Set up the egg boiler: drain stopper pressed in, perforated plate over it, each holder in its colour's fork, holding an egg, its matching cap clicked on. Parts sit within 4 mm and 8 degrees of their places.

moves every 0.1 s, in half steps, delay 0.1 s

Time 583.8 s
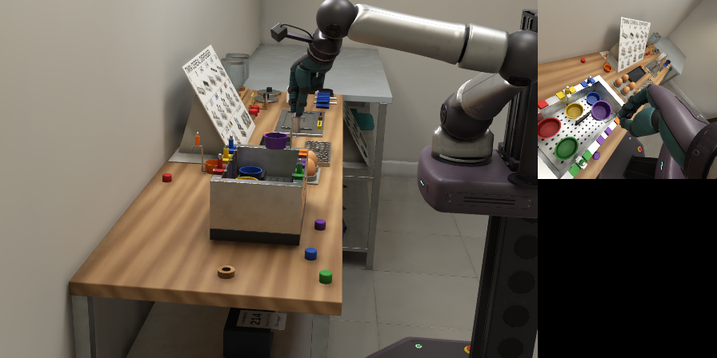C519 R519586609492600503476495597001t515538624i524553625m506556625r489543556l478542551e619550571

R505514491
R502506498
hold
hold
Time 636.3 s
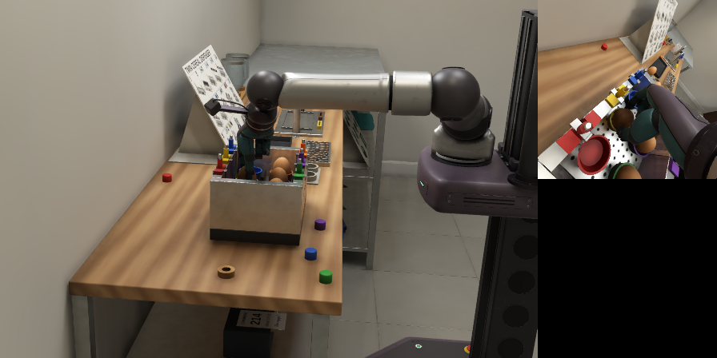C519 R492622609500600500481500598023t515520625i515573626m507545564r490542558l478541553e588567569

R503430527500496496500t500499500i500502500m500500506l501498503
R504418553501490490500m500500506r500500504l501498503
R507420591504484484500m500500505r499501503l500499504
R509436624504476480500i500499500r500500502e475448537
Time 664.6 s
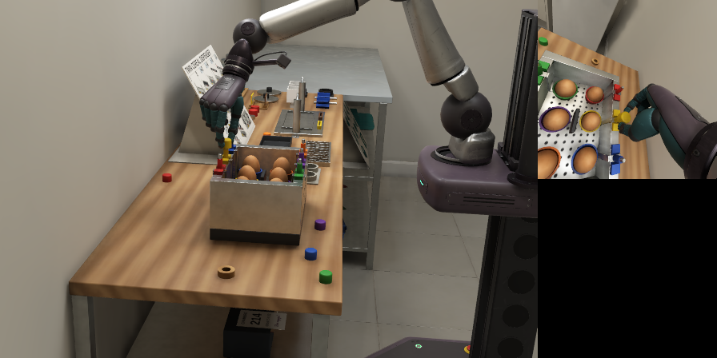C519 R480605611499600501451501413012t515528624i515566625m506545563r490543556l478542551e572520647

R502466498t500498500m500500501
R495462489i500501500m500499505r500499502l500500503
R488470478m500500506r500498506l501498505
R485484474498500498500m500500506r500499504l501497504
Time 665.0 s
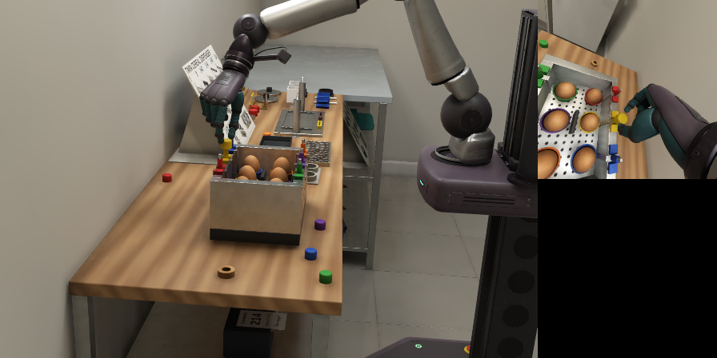C519 R480600610499600501451501413014t515526624i515568626m506544566r490542557l478542553e573519646

R487494474m500500504r500497504l501498504
R492506483r500498504l501499503
R497516492m500500502
R500526498m500500502l500500502
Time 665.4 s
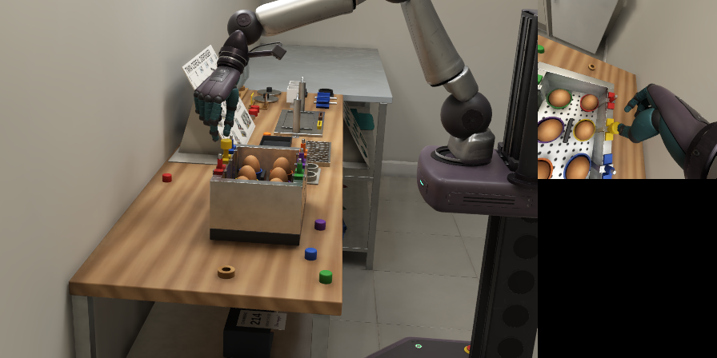C519 R478599606500600501451501413015t515526624i515568626m506544571r490539563l479539557e571521645

R502530498m500500502r500501501
R502534500m500500502r500501501
R502538498m500500502r500501501
Rt500499501
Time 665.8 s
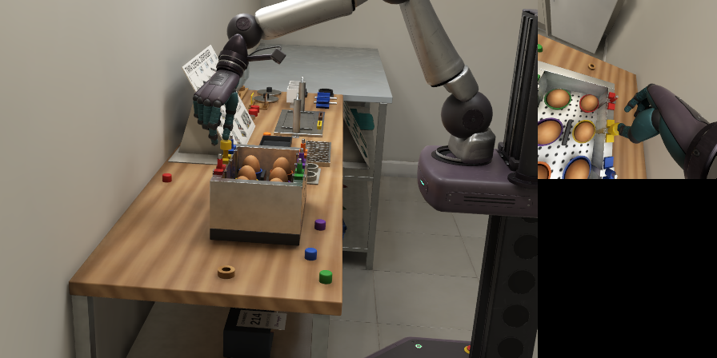C519 R477601605499600501451501413014t515526624i515568626m507544573r490540565l479539559e570521645

Rr500500501
Rt500498501
R502536500
R502536500496498500500
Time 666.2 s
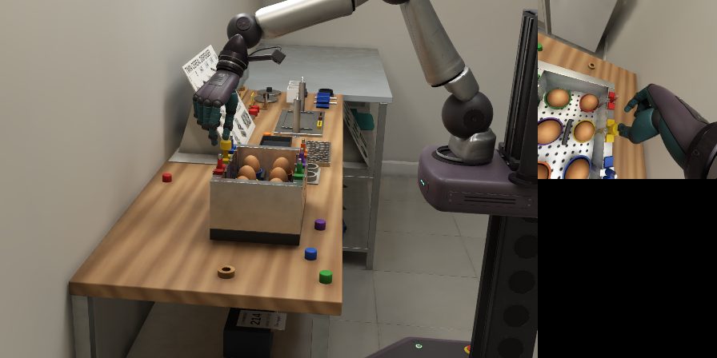C519 R477601605500600502451502413014t515526624i515568626m507543574r490540566l479539559e570521645

Rt500498502
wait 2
R502526502
R504516502
R502506502
R503496504t500497501e506496499
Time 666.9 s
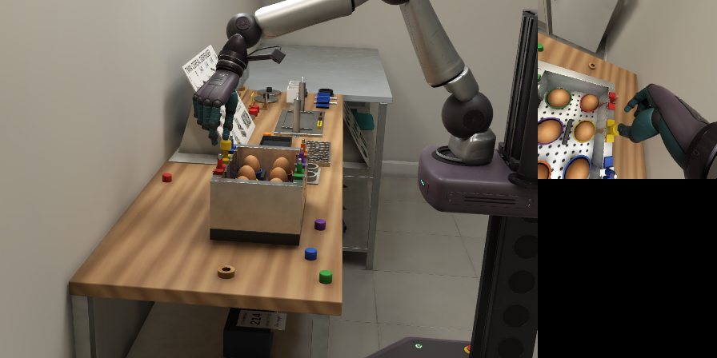C519 R477601605500600502451502413014t515526624i515568626m507543574r490540566l479539559e570521645

R505480513496502502500
R507466525498506502500t501497501
R511454560498516502500t501499500
R519456595500526502500t500501499
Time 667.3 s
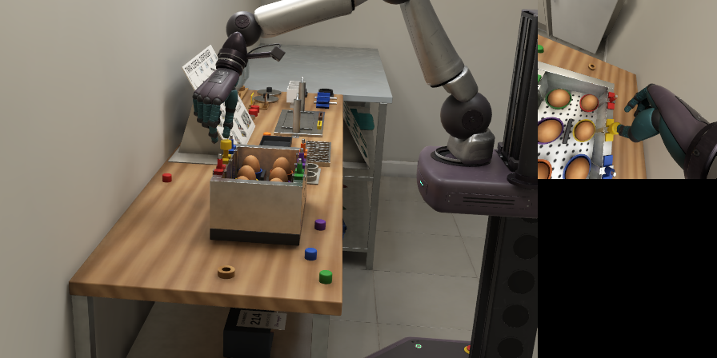C519 R477599607500600501451501413017t515524625i515568626m507543574r490540566l479539559e571521645

R523472630500536500500
R524484650500542500500
R527498660500546500500
R527506662500546500500
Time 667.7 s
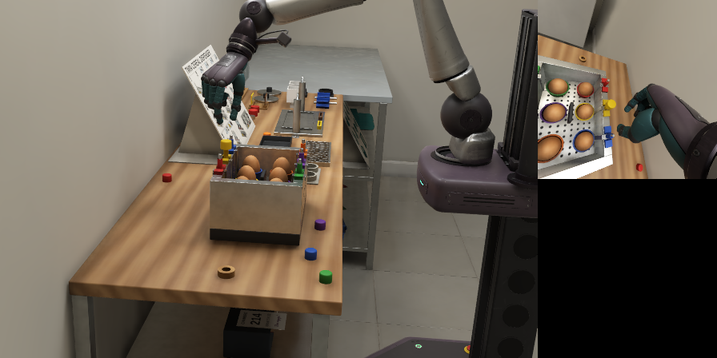C519 R480594627500600501434500425016t515525624i515568626m507543574r490540566l479539559e581515650

R529512663500546500500
R527516662500546500500
R527520662500546500500
R527522662500546500500
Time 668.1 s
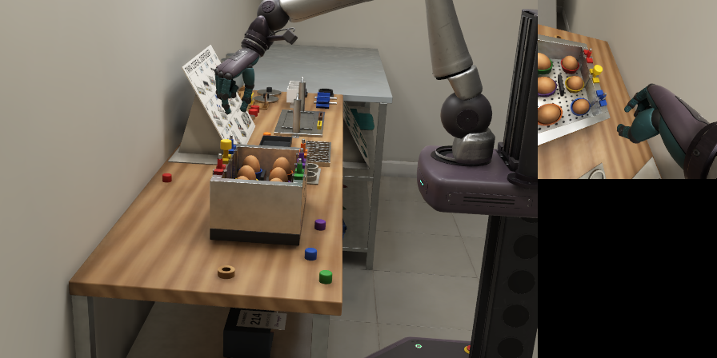C519 R484596653500600500417500444016t515525624i515568626m507543574r490540566l479539559e586513654

R529526661500546500500
R529526661502546500500
R529530659502546500500e487510523
R527532660502546500500
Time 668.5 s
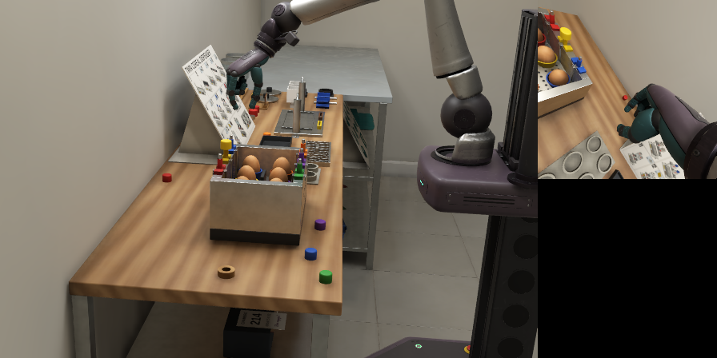C519 R488600680500600500405500468016t515525624i515568626m507543574r490540566l479539559e586514658

R527534658500544500500
R527534660500544500500
R527538658500544500500
R527540658502546500500
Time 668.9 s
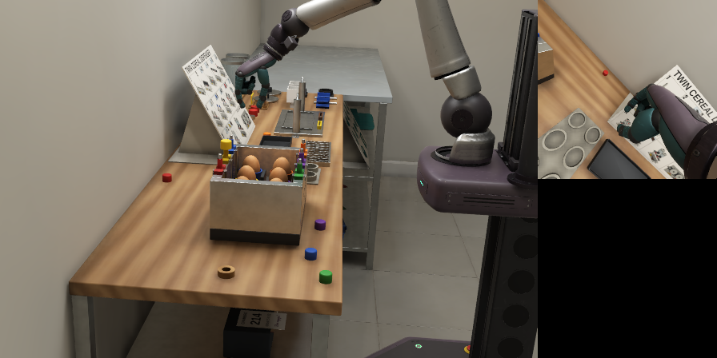C519 R492605705500600500400500492016t515525624i515568626m507543574r490540566l479539559e582517664

R528542656502546500500
R528544656502544500500
R526546654500544500500
R526550654500544500500
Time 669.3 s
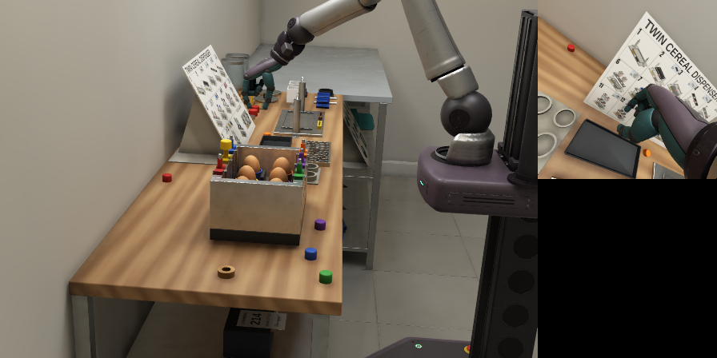C519 R495611728500600500401500514016t515525624i515568626m507543574r490540566l479539559e578521670

R526554652502544500500e452556561
R526558650502544500500e452564561
R525562642502542500500e454570563
R522566634502538500500e460574564
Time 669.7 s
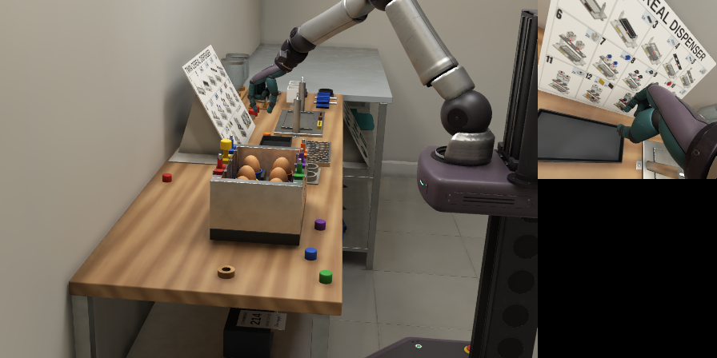C519 R499620753501600500408501538016t515525624i515568626m507543574r490540566l479539559e571529680

R519566611502532500500e467570558
R516564586502524500500e474562549
R512552554502516502500e482546534
R507540529e489530521
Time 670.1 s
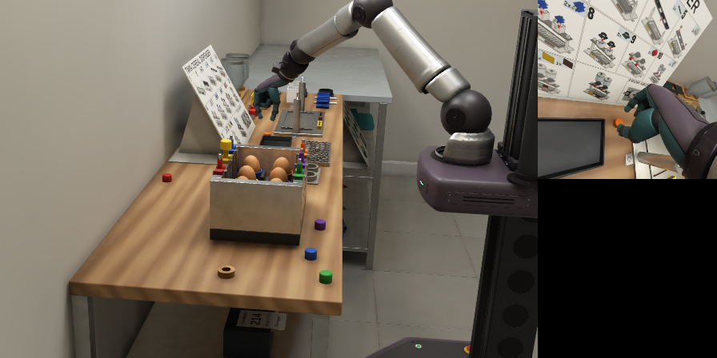C519 R502632774501600500417501556016t515525624i515568626m507543574r490540566l479539559e564543692

R505522511e495516511
R504510502500502500500e497508506
hold
hold
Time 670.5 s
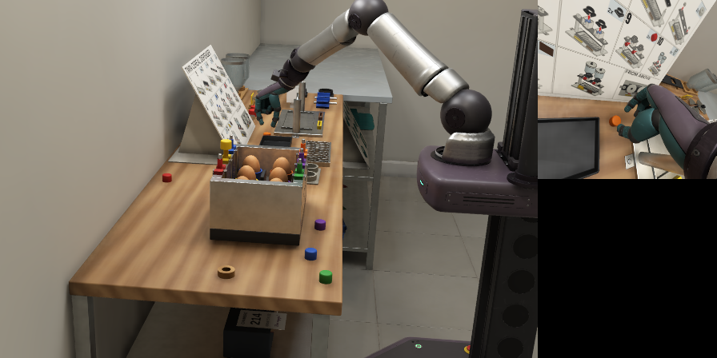C519 R503636776500600500419500558016t515525624i515568626m507543574r490540566l479539559e563545693

hold
R500498498
R500506496
R501520494502498500500
R503534492
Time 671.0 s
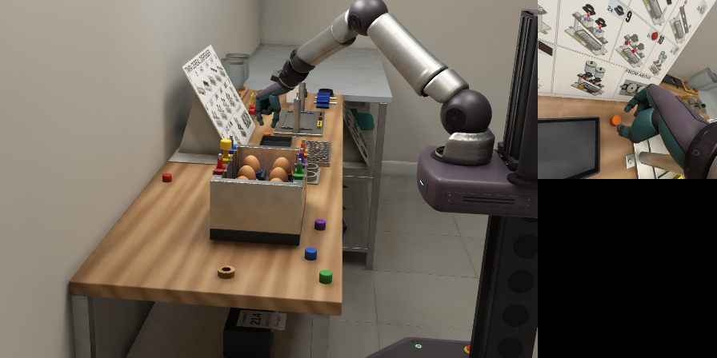C519 R502637776500600500419500558016t515525624i515568626m507543574r490540566l479539559e563545693

R503540494
R500536496
R500526498
R500518496
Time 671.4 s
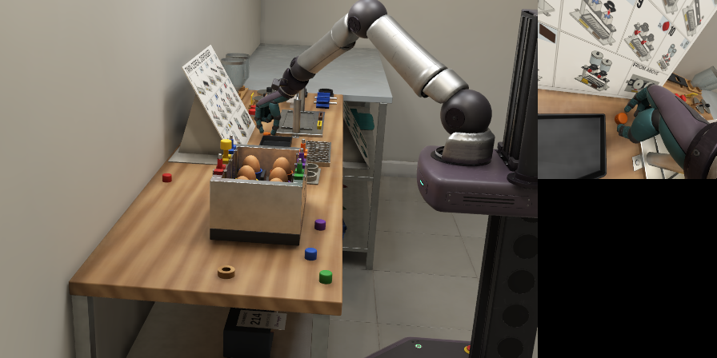C519 R503643776500600501418500558016t515525624i515568626m507543574r490540566l479539559e563547695

hold
R502502498
hold
hold
hold
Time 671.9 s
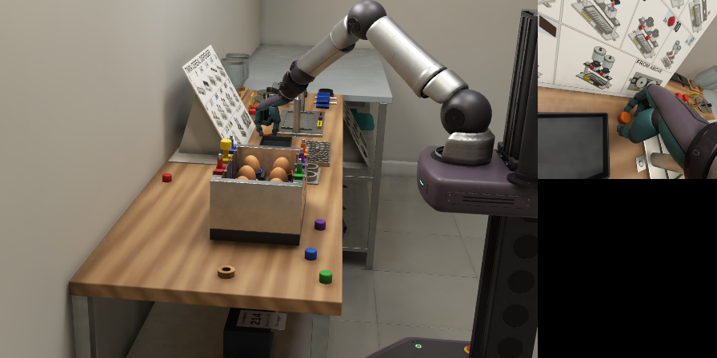C519 R503645776500600501418500558016t515525624i515568626m507543574r490540566l479539559e563548696

hold
R500496496
hold
hold
R502498496
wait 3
Rt500505500i500495500
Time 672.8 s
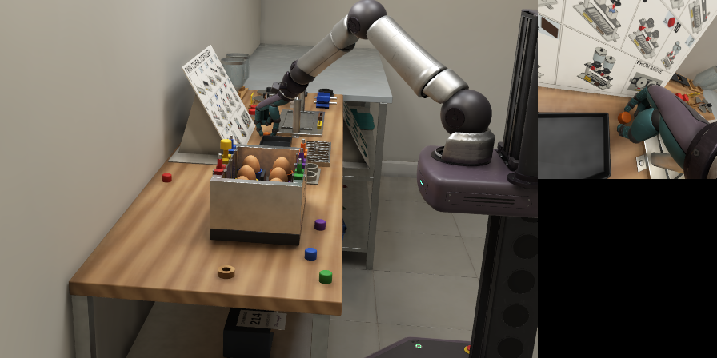C519 R503645775500600501418500558016t515525624i515568626m507543574r490540566l479539559e563547695

hold
Rt500505500i500495500
Rt500501500i500498500
Rt500504499i500494499m500500499r500500499
Rt500509497i501490497m500500497r500500497l501500497
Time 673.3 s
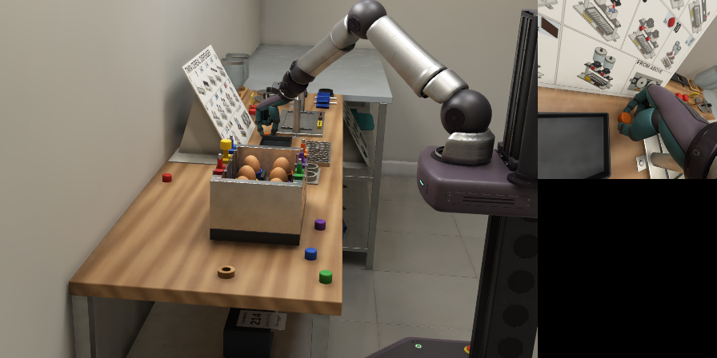C519 R503645775500600501418500558011t515528625i515565626m507544574r490540566l479539559e563547695

R502490498t501509497
R502476498t501511497i502490497m500500497r500500497
R504454482500504500500m500500497r500500497l501500497
R505432458500508500500m500500497r500500497
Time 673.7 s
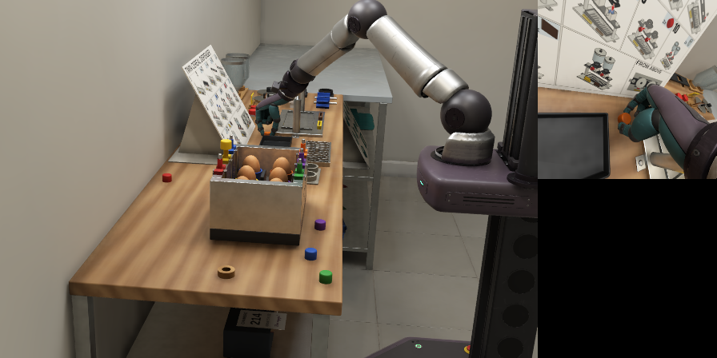C519 R503644775500600501418500558009t515529624i515563625m507544571r490540563l479539557e563547695

R509416423500514500500i501490497m500500497r500500497
R513410391500522500500m500500497r500500497l500500498
R518412367500526500500m500500497l500500498
R520418353500530500500m500500497r500501498l500501498e509422338
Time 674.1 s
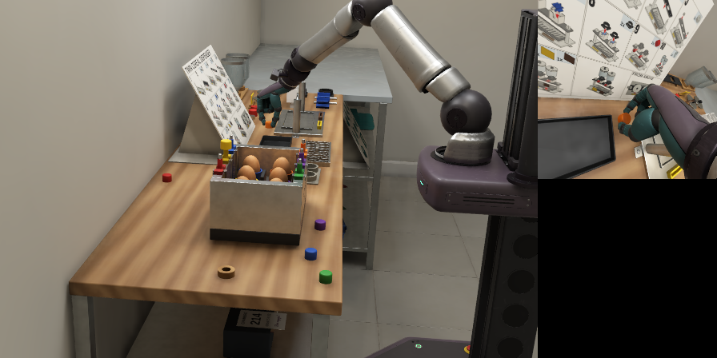C519 R504630763500600501424500565009t515529624i515563625m507544567r491540559l479539553e565532678

R522426350500530500500e512436330
R520432347500530500500m500501498r499501499l500501499e515452325
R520436347500532500500e527462328
R521440343500532500500e543466338
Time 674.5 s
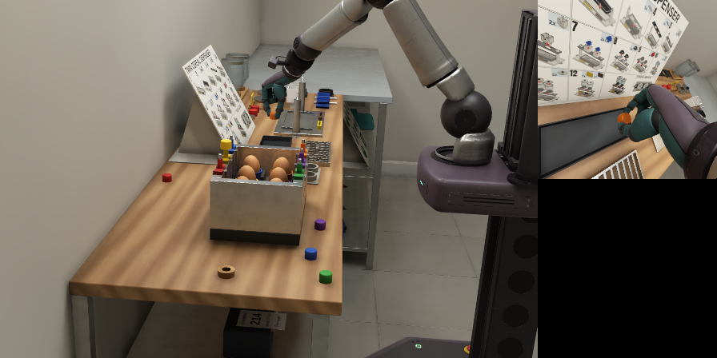C519 R507619739500600501435499576009t515529624i515563625m507544564r490541557l479540552e568523650

R521442341498532500500m500500499r500502499l500501499e562470352
R523444340498532500500e578472366
R523446340500534498500e588478384
R523448340500534498500e590486390
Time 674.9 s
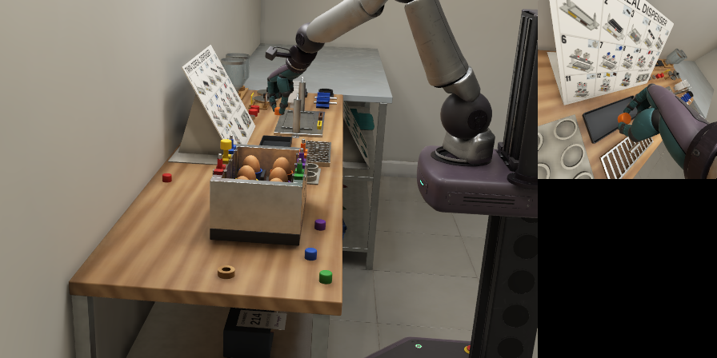C519 R510610713500600500450500586009t515529624i515563625m507545563r490542556l478541551e580518628

R521450339500534498500e585500391
R521452339500534498500e578512388
R521454337500534498500
R521456337502534498500
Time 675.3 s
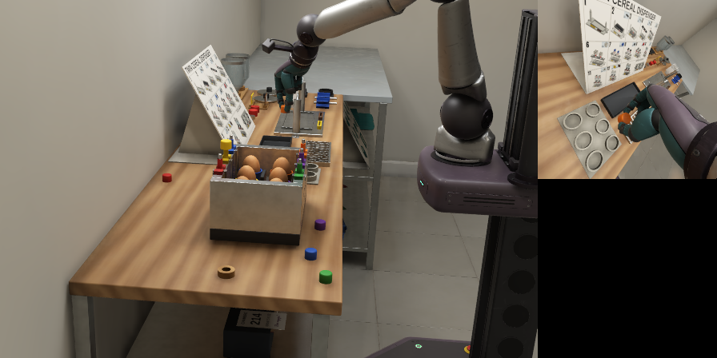C519 R514602687500600500467500594009t515529624i515563625m507545563r490542556l478541551e593519610

R522458335500534500500
R522462333500534500500
R522464333500534500500
R522470331500534498500
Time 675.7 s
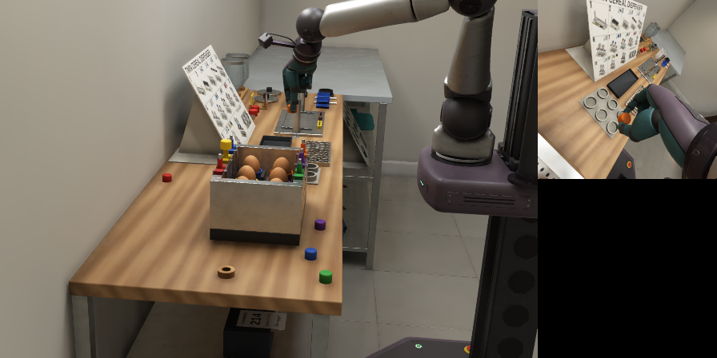C519 R517596661500600500485500599009t515529624i515563625m507545563r490542556l478541551e603525595

R521476337500534500500
R520486347500530500500
R517500371498526500500
R514516403498520498500
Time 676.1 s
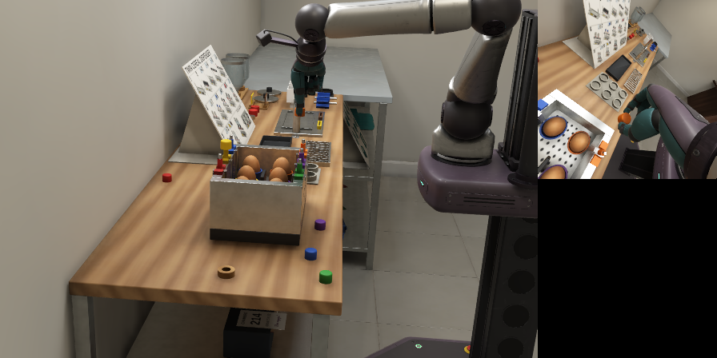C519 R521592635500600501503499600009t515529624i515563625m507545563r490542556l478541551e609532585

R510528437
R504532466
R504528486
R502518496500502500500
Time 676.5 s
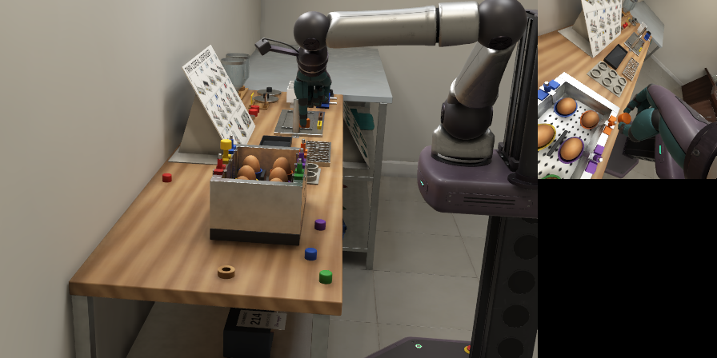C519 R522596625500600500510500600009t515529624i515563625m507545563r490542556l478541551e609535582

hold
hold
hold
hold
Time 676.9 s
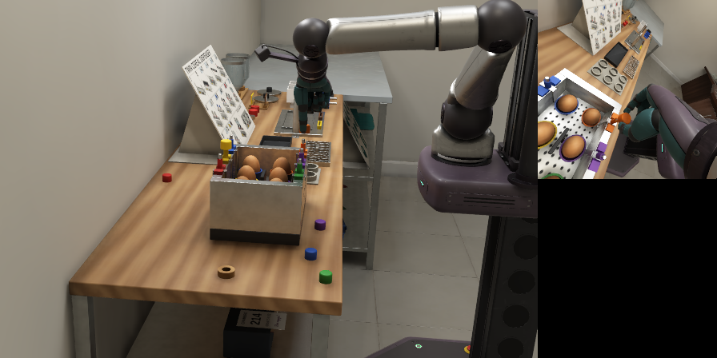C519 R522598624501600501511499599009t515529624i515563625m507545563r490542556l478541551e609536581

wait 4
R502500504
hold
hold
hold
R499506506
R499514508498500500500
R499520508
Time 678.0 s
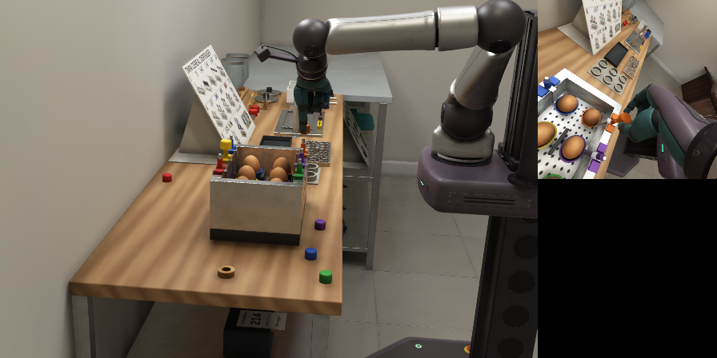C519 R522599625501600501511499599009t515529624i515563625m507545563r490542556l478541551e608536581

R501522506
R502520504
R502516502
hold
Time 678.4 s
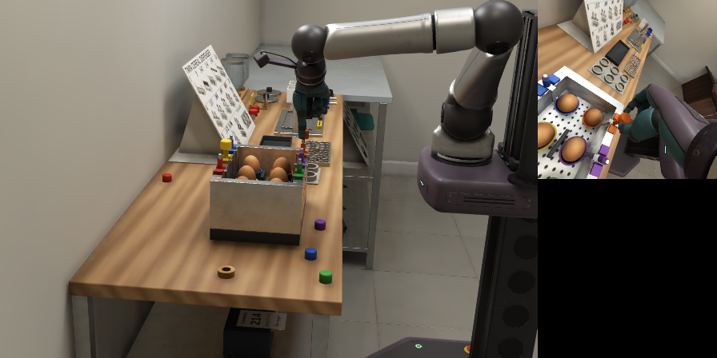C519 R522602626501600500511500599009t515529624i515563625m507545563r490542556l478541551e607537581

hold
hold
R502498502
R502490502
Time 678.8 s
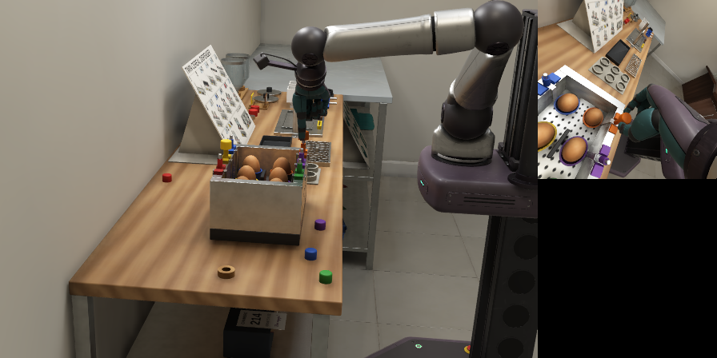C519 R522603626501600500511500599009t515529624i515563625m507545563r490542556l478541551e607537581

hold
R502492502
R504494500
hold
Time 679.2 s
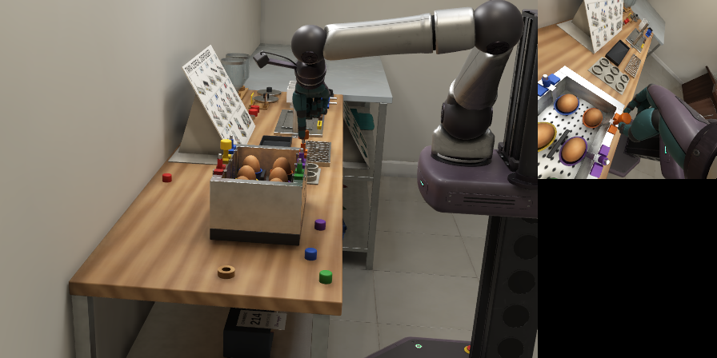C519 R522602626501600500511500599009t515529624i515563625m507545563r490542556l478541551e607537581

hold
R504500502
R504504502
R502508502
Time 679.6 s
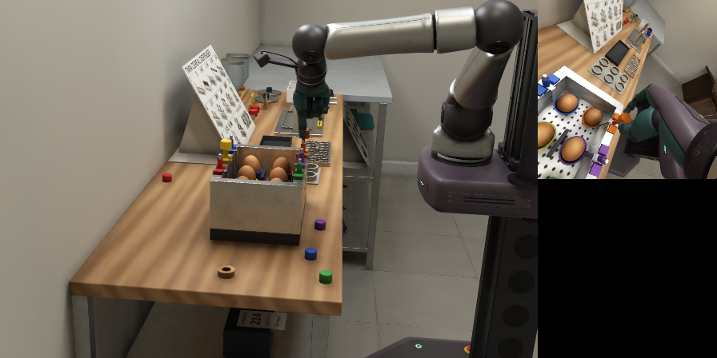C519 R522602626501600500511500599009t515529624i515563625m507545563r490542556l478541551e608537581

R502510500
R502510502
hold
hold
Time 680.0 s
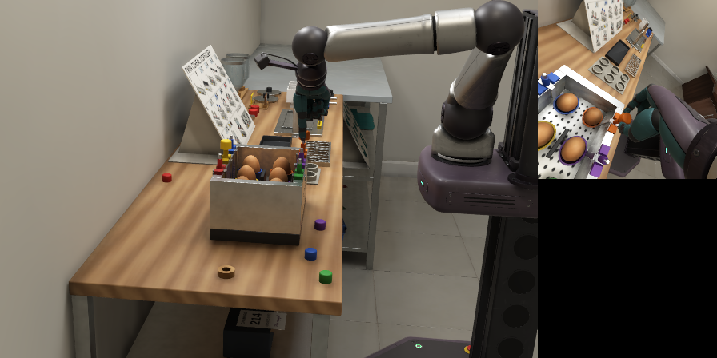C519 R522603626501600500511500599009t515529624i515562625m507545563r490542556l478541551e607537581

hold
hold
hold
R502496500
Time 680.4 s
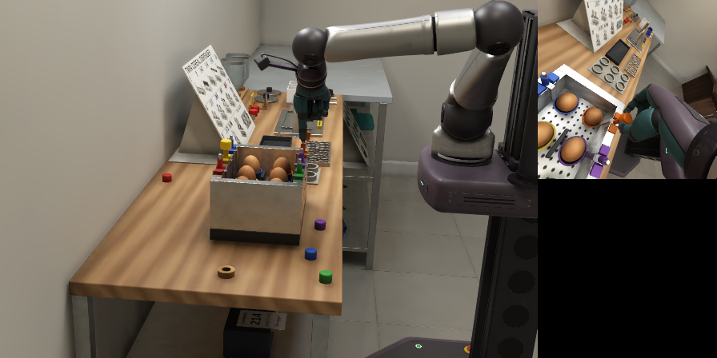C519 R522603626501600500511500599008t515530624i515562625m507545563r490542556l478541551e607537581

R502490500
hold
R502492502t501507498i501493498
R500496502t501505499i501495499m500500502r500500501l500500501
